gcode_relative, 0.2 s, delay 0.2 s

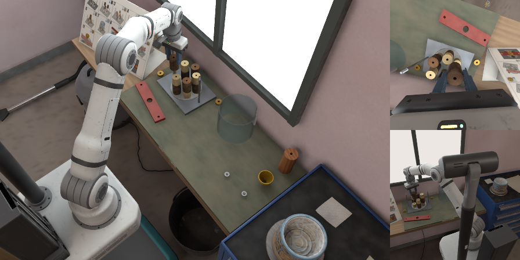R 633 287 206, 0 -1 -100, -29 96 -1, 37. Base. Camera 8 -555 1285, 36 41 -84, 75 -66 0

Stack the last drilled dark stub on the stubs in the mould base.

G91 G1 X0.6 Y0.7 Z-7.0 A0.0 B0.0 C0.0 S31.0
